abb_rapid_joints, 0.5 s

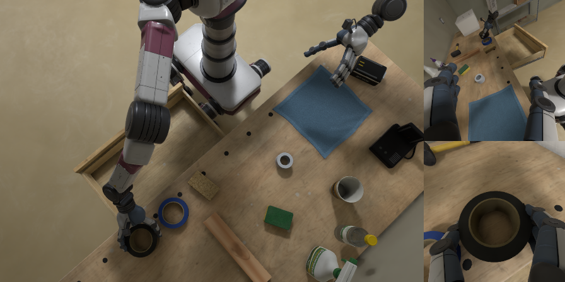R joints 98 42 -34 72 -49 45 141, 474 -769 200, 69 -33 -64, -44 -90 0, 107, tips 0 -63 146, 23 59 148, 0 62 147, -23 60 147. L joints 125 40 36 111 20 -35 -52, 463 47 435, -5 -89 -46, -87 26 -41, 126, tips 0 76 145, 23 -74 147, 0 -74 147, -23 -74 147. Torso joints 318. Camera 554 -487 1306, -16 13 -98, 66 75 -1
T_ROB_R: MoveAbsJ [98.4,42.1,-34.3,72.1,-49.0,45.3,140.9], vmax, fine, tool0;
T_ROB_R: g_MoveTo 106.7;
T_ROB_R: Set_thumb [0.0,-62.5,146.5];
T_ROB_R: Set_index [23.0,59.4,147.7];
T_ROB_R: Set_middle [0.0,61.9,146.9];
T_ROB_R: Set_ring [-23.0,60.1,147.4];
T_ROB_L: MoveAbsJ [124.9,39.5,35.6,110.8,19.8,-35.4,-51.7], vmax, fine, tool0;
T_ROB_L: g_MoveTo 126.1;
T_ROB_L: Set_thumb [0.0,75.8,144.9];
T_ROB_L: Set_index [23.0,-74.1,146.5];
T_ROB_L: Set_middle [0.0,-74.1,146.5];
T_ROB_L: Set_ring [-23.0,-74.1,146.5];
Set_torso [318.1];

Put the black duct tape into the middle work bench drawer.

T_ROB_R: MoveAbsJ [107.0,41.2,-40.9,79.8,-54.2,50.4,139.1], vmax, fine, tool0;
T_ROB_R: g_MoveTo 92.3;
T_ROB_R: Set_thumb [0.0,-32.5,147.0];
T_ROB_R: Set_index [23.0,43.4,148.8];
T_ROB_R: Set_middle [0.0,42.8,148.9];
T_ROB_R: Set_ring [-23.0,44.1,148.6];
